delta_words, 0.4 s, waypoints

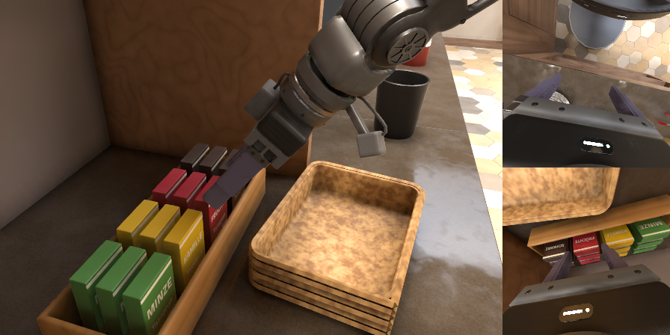R -29 287 441, -58 79 19, -31 0 -95, 69. L 625 170 -24, 0 100 0, 95 0 -31, 110. Camera 398, 0 52 85, 100 0 0

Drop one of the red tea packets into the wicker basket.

R left 19 down 25 away 6 tipaway 0 L right 0
